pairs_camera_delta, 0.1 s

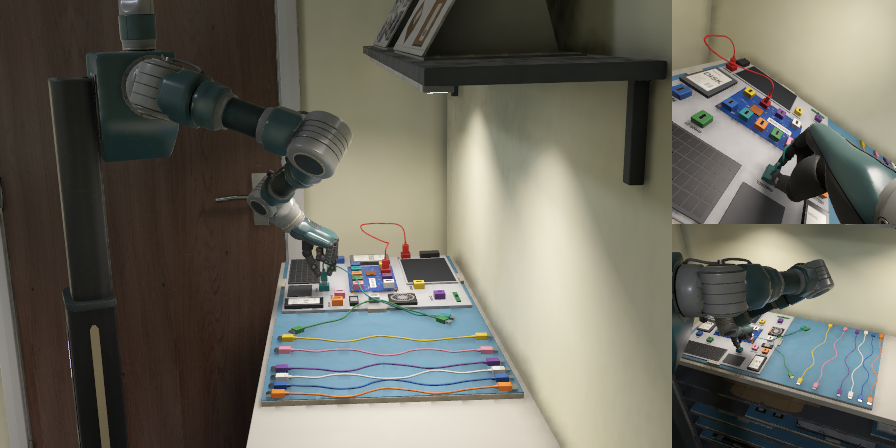R -29 107 1864, 8 94 34, 99 -10 3, 3, tips 16 34 124, 16 60 125, 7 45 63, -10 43 56, -22 41 51. Camera 593, -3 -97 -23

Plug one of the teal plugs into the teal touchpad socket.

position x=+1 y=+2 z=-2 rotation rx=-1.8 ry=+0.0 rz=+0.0 grip=-3 thumb thumb_x=+1 thumb_y=+17 thumb_z=-6 index index_x=+3 index_y=-17 index_z=-6 middle middle_x=+0 middle_y=+0 middle_z=+0 ring ring_x=+0 ring_y=+0 ring_z=+0 little little_x=+1 little_y=+0 little_z=+0
